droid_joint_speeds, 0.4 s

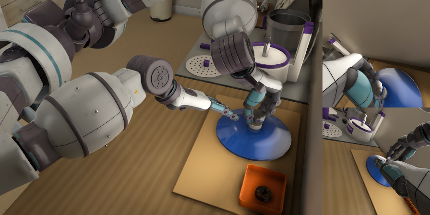R joints -37 112 91 131 87 -63 27, 615 -171 68, 1 0 -100, 76 64 1, 35, tips 73 128 92, 38 177 120, 6 190 126. L joints 158 11 -111 92 89 -98 126, 782 -58 86, 0 0 -100, -61 -79 0, 39, tips 22 -27 153, 29 -87 155, 5 -86 154. Torso joints 228. Base. Camera 785 -792 676, -29 71 -64, 93 38 -1

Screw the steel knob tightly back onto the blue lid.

[0.00, -0.01, 0.00, 0.01, 0.00, 0.00, 0.00, 0.71, 0.000, 0.000, 0.000, 0.000, 0.000, 0.000, 0.000, 0.000, 0.000, -0.28, 0.47, 0.41, 0.44, -0.66, 0.54, -1.37, 0.79, 0.000, 0.000, 0.000, 0.000, 0.000, 0.000, 0.000, 0.000, 0.000, 0.000, 0.000, 0.000, 0.000]
